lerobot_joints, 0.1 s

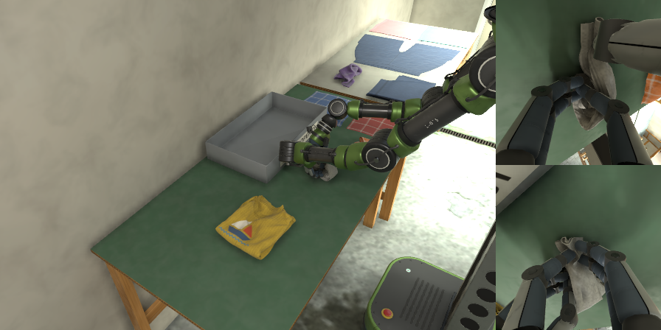R joints -18 21 64 40 -58 117, 601 23 20, 4 9 -99, -38 -92 -10, 0, tips 0 -12 145, 12 3 147, -12 4 147. L joints 0 28 46 59 -100 66, 556 77 17, -14 -38 -91, -31 -86 41, 0, tips 0 5 144, 12 -1 145, -12 1 145. Torso joints 698. Base. Camera 53 1164 1004, 49 -61 -62, -80 -59 -4
{"right_j1.pos": -18.0, "right_j2.pos": 21.2, "right_j3.pos": 63.8, "right_j4.pos": 39.9, "right_j5.pos": -58.3, "right_j6.pos": 117.0, "right_grip.pos": 0, "right_thumb_x.pos": 0.0, "right_thumb_y.pos": -11.9, "right_thumb_z.pos": 144.9, "right_index_x.pos": 11.5, "right_index_y.pos": 3.3, "right_index_z.pos": 146.7, "right_middle_x.pos": -11.5, "right_middle_y.pos": 4.4, "right_middle_z.pos": 146.6, "left_j1.pos": 0.2, "left_j2.pos": 27.9, "left_j3.pos": 45.7, "left_j4.pos": 58.9, "left_j5.pos": -99.9, "left_j6.pos": 65.9, "left_grip.pos": 0, "left_thumb_x.pos": 0.0, "left_thumb_y.pos": 4.7, "left_thumb_z.pos": 144.2, "left_index_x.pos": 11.5, "left_index_y.pos": -1.0, "left_index_z.pos": 145.0, "left_middle_x.pos": -11.5, "left_middle_y.pos": 1.0, "left_middle_z.pos": 145.2, "t1.pos": 697.6, "forward.pos": 0.0, "left.pos": 0.0, "turn_left.pos": 0.0}

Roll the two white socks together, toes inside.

{"right_j1.pos": -18.1, "right_j2.pos": 21.2, "right_j3.pos": 63.7, "right_j4.pos": 39.7, "right_j5.pos": -58.2, "right_j6.pos": 117.0, "right_grip.pos": 0, "right_thumb_x.pos": 0.0, "right_thumb_y.pos": -1.9, "right_thumb_z.pos": 141.0, "right_index_x.pos": 11.5, "right_index_y.pos": -5.6, "right_index_z.pos": 142.7, "right_middle_x.pos": -11.5, "right_middle_y.pos": -4.0, "right_middle_z.pos": 142.8, "left_j1.pos": 0.1, "left_j2.pos": 27.9, "left_j3.pos": 45.2, "left_j4.pos": 58.7, "left_j5.pos": -99.6, "left_j6.pos": 65.6, "left_grip.pos": 0, "left_thumb_x.pos": 0.0, "left_thumb_y.pos": -5.9, "left_thumb_z.pos": 139.0, "left_index_x.pos": 11.5, "left_index_y.pos": 5.1, "left_index_z.pos": 142.5, "left_middle_x.pos": -11.5, "left_middle_y.pos": 8.1, "left_middle_z.pos": 142.5, "t1.pos": 697.3, "forward.pos": 0.0, "left.pos": 0.0, "turn_left.pos": 0.0}
